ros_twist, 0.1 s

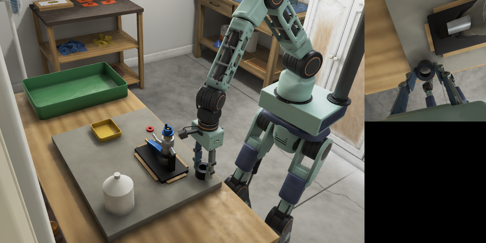R 508 -4 911, -1 -1 -100, -14 -99 1, 52. Base. Camera 1143 560 1698, -56 -60 -58, -75 66 4

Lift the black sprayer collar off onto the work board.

twist: {linear: {x: -0.007, y: 0.004, z: -0.049}, angular: {x: 0.00, y: 0.00, z: 0.00}}
gripper: {position: 0.043}
cmd_vel: {linear: {x: 0.000, y: 0.000}, angular: {z: 0.00}}
